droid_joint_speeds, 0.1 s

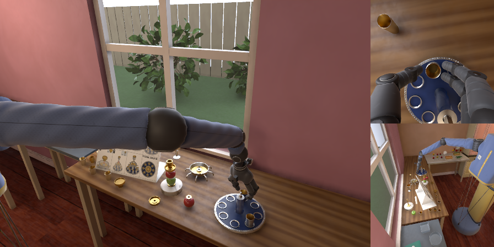R joints 85 60 -117 61 -45 7 -160, 855 -795 68, 27 -5 -96, -22 -97 -1, 44, tips 0 -34 177, 15 32 178, -15 33 178. Torso joints 868. Base. Camera -63 -1069 898, 75 49 -44, 53 -85 -4

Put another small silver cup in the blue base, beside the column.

[0.16, 0.12, 0.05, 0.30, -0.03, -0.32, 0.13, 0.71, 0.000, 0.000, 0.000, 0.000, 0.000, 0.000, 0.000, 0.000, 0.000, 0.000, 0.000, 0.000, 0.00]
